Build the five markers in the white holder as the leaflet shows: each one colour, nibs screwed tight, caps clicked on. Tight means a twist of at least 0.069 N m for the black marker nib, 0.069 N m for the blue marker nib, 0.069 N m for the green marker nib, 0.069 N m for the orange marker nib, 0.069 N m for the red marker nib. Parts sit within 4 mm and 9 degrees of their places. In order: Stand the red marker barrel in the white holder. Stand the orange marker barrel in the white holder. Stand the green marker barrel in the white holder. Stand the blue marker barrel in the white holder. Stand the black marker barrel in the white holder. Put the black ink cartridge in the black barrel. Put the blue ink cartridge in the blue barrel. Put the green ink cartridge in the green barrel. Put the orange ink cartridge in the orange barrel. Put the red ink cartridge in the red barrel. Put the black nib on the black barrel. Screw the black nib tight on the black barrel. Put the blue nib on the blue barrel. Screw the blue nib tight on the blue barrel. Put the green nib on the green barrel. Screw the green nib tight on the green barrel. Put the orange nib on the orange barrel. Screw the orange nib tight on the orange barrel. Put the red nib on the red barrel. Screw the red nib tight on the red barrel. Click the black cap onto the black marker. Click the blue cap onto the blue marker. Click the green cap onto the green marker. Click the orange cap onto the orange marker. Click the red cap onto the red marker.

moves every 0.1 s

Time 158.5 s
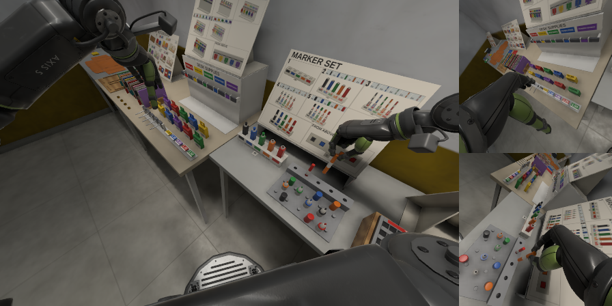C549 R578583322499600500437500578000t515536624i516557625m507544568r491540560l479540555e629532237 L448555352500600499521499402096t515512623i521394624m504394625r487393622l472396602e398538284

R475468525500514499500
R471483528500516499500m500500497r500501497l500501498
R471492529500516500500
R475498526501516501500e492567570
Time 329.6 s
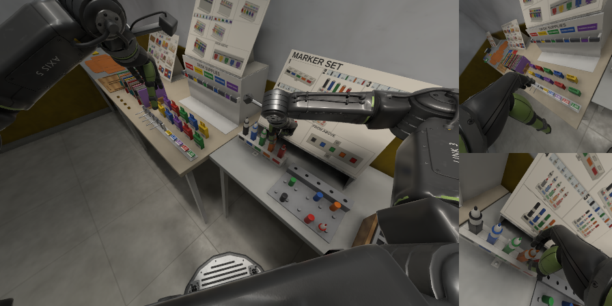C549 R545604356499600499568501573030t515524624i524569625m506569625r490540562l478539556e598545309 L449556352500600499521499402096t515512623i521394624m504394625r487393622l472396602e399538283

R515487489499490501500r500500502l500500504
R517487487497481501500r500500502l500500503
R515488487495473502500r500500502
R512490487495469502500r500500502
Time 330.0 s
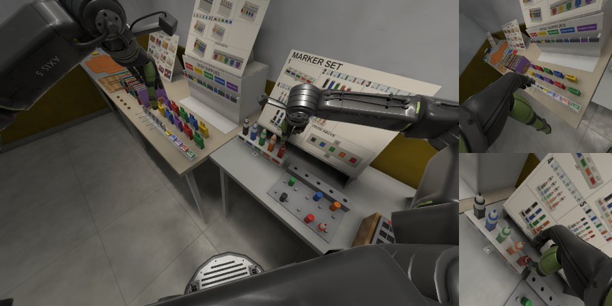C549 R551600352498600495547506588030t515524624i524569625m507569625r490540564l478539559e610544299 L449556352500600499521499402096t515512623i521394624m504394625r487393622l472396602e399538283

R509492487495468502500r500500502l501500500
R507495487495467502500e523502470
R505496486496467502500
R505498484496467502500
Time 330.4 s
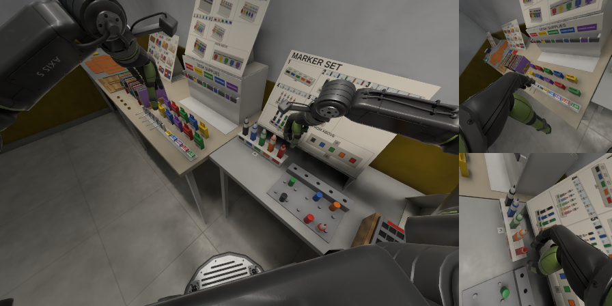C549 R555598345500599486493513599030t515524624i524569625m507569625r490540566l479539559e620546285 L448556352500600499521499402096t515512623i521394624m504394625r487393622l472396602e399538283

R505501480496467502500
R505502476498467502500
R505504469499467502500
R504508461500467502500
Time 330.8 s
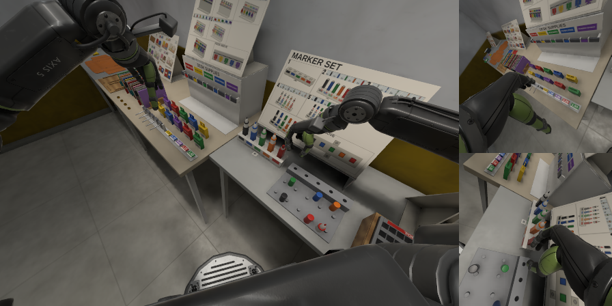C549 R558599334504599485446515583030t515524624i524569625m507569625r490540566l479539559e626550273 L448556352500600499521499402096t515512623i521394624m504394625r487393622l472396602e398538283

R503508459500466502500
R503506462499467503500
R503504464499467503500
R505505463499466503500
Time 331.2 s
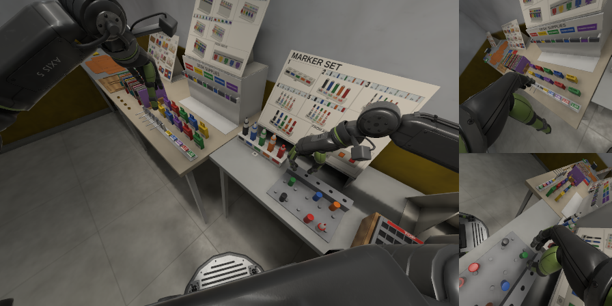C549 R559602319507599487415512551030t515524624i524569625m507569625r490540566l479539559e630553261 L448556352500600499521499402096t515512623i521394624m504394625r487393622l472396602e398538283

R508506460500466504500e503509475
R512508455501467505500e504512468
R514510452502467505500e503511465
R516512448503467505500
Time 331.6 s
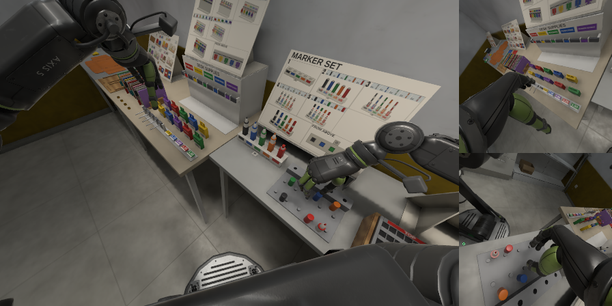C549 R565606298504600495400504498030t515524624i524569625m507569625r490540566l479539559e632557248 L448556352500600499521499402096t515512623i521394624m504394625r487393622l472396602e399538283

R515513452503470504500
R512511460503475503500
R508508471501482502500
R505505482500489501500
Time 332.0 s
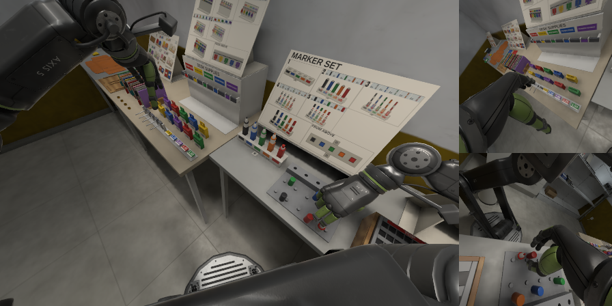C549 R569611283500600500406500466030t515524624i524569625m507569625r490540566l479539559e631559234 L448556352500600499521499402096t515512623i521394624m504394625r487393622l472396602e399538284

R502503490500494501500
Re499504498
hold
R500499500500500499500
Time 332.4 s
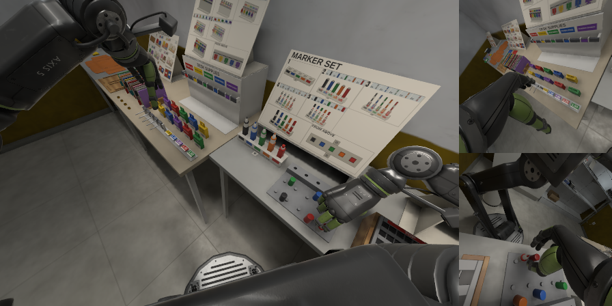C549 R570611282499600500407499462030t515524624i524569625m507569625r490540566l479539559e631560232 L448556352500600499521499402096t515512623i521394624m504394625r487393622l472396602e399538283

hold
R499499499
hold
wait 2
R500512499
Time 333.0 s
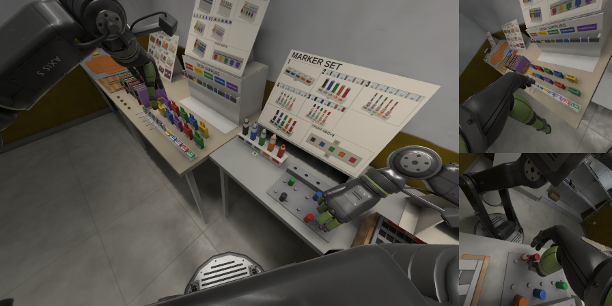C549 R570611282499600500407499462030t515524624i524569625m507569625r490540566l479539559e631560232 L448556352500600499521499402096t515512623i521394624m504394625r487393622l472396602e399538283

R500525499
R500526499
R499521500t500504500i500496500m500495500
R499513499
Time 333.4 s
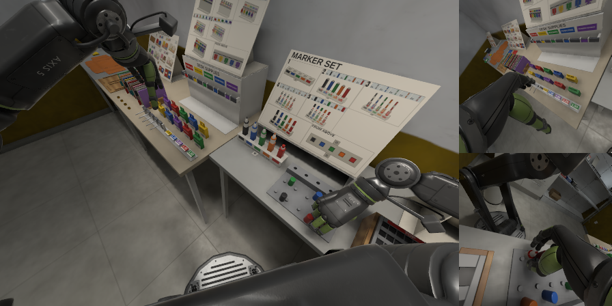C549 R570622282499600499407499462028t515525624i524568625m507568625r490540566l479539559e631558234 L448556352500600499521499402096t515512623i521394624m504394625r487393622l472396602e399538283

R499505499t500504500i500496500m500495500
R499501499t500504500i500496500m500495500
Ri500496500m500495500
Rt500503500i500496500m500495500
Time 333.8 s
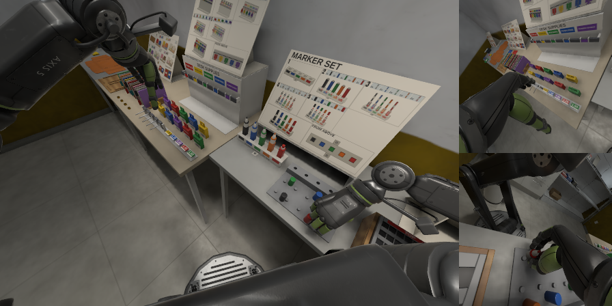C549 R570624282500600500407499462017t515530624i524562625m507561626r490540566l479539559e631558235 L448556352500600499521499402096t515512623i521394624m504394625r487393622l472396602e399538283

Rt500499500i500496500m500500499
Ri500496500m500500499
Rt501504499i500499500m500497499
R499497500t501511498i499498499m499494499r500500498l500500498
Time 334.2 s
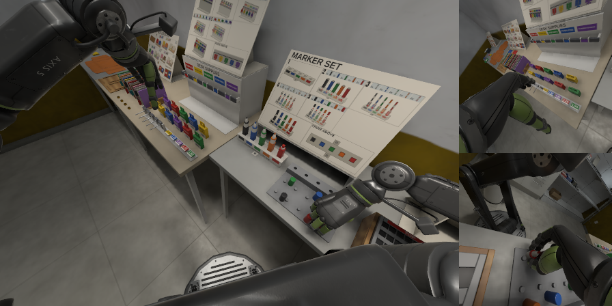C549 R570624282499600500407499462017t515528624i524560626m507560625r490540566l479539559e631558235 L448556352500600499521499402096t515512623i521394624m504394625r487393622l472396602e399538283

R499485501t501509498i499499499m500495499r500500497e499504498
R498472504500498499500t501509498i499497499l501500497e500504502
R495464517500493499500t500509497i499495498m500494497r500500497e502498527
R491462532500488500500t500511497r500500497l501501498e502494552
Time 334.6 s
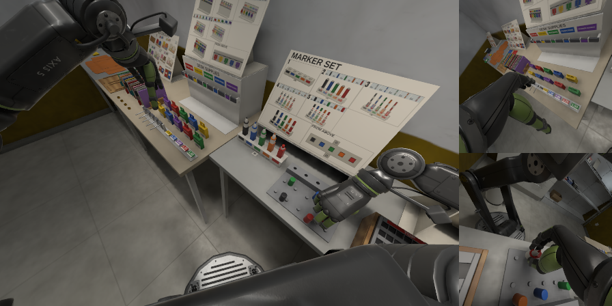C549 R569614286500600500409500458014t516531624i524561625m507559625r490540563l479539556e632559239 L448556353500600499521499402096t515512623i521394624m504394625r487393622l472396602e398538284

R488468545500484500500t500512497i499494498m499493497l500500498
R486476552500481500500t500514496i499494498r500500497l500500498
R484483554500480500500t501515496m500493497l500500498
R484487554500480500500i499493498r500501497l500501498
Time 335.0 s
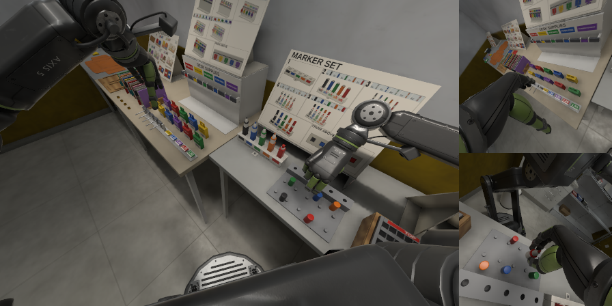C549 R564603307500600499424499435013t515532624i524560625m506559625r490540559l479540554e628551270 L448556352500600499521499402096t515512623i521394624m504394625r487393622l472396602e398538283

R485489554500480500500l500501498
R485489554501480500500e462483560
R484490554501480500500m499492497r500501499l500501498e456484556
R485491554501480499500
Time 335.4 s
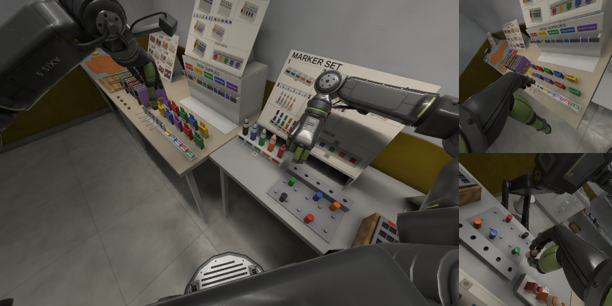C549 R557599332499600499447499415013t515532624i524560625m507559625r490541557l478541552e611544297 L448556352500600499521499402096t515512623i521394624m504394625r487393622l472396602e399538283

R488494545501483499500
R490497534501487499500t500514496r499501499
R494500521501492500500
R498503510501496500500
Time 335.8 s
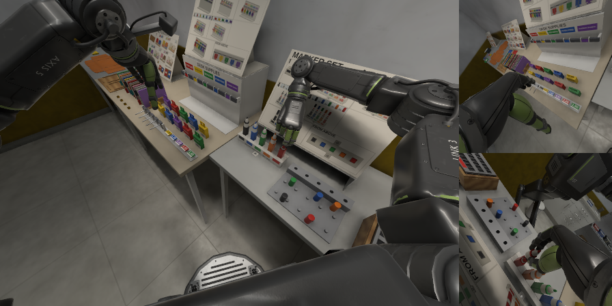C549 R553598348500600499466499406013t515532624i524560625m506558625r490542556l478541551e596543310 L449556352500600499521499402096t515512623i521394624m504394625r487393622l472396602e399538283

R500502503501498499500
hold
hold
R500499499
hold
